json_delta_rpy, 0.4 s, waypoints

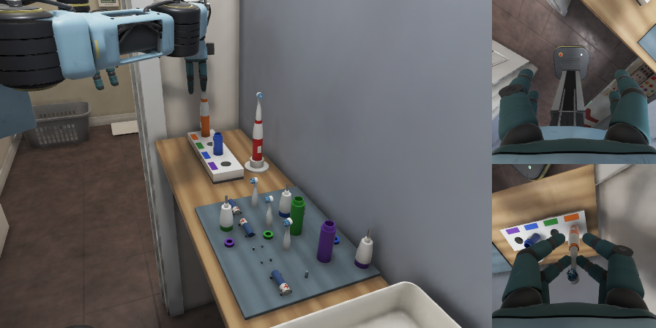R 597 -77 189, 0 0 -100, 72 69 0, 23, tips 19 -20 131, 19 20 132, -19 10 128, -19 -11 128. L 283 -34 278, 0 0 -100, 0 -100 0, 112, tips 19 66 131, 19 -66 131, -19 -66 131, -19 66 131. Base. Camera -175 -763 494, 73 48 -48, 56 -83 2

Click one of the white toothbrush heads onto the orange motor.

{"right": {"position": {"x": 0.0, "y": 0.0, "z": -6.0}, "rotation": {"roll": -0.1, "pitch": -0.1, "yaw": 0.8}, "index": {"index_x": 0.0, "index_y": 0.1, "index_z": -0.1}, "middle": {"middle_x": 0.0, "middle_y": -17.6, "middle_z": -9.0}, "ring": {"ring_x": 0.0, "ring_y": 17.9, "ring_z": -9.0}}, "left": {"position": {"x": 0.2, "y": 0.0, "z": -0.2}}, "base": {"forward": 0.0, "left": -0.1, "turn_left": 0.0}}
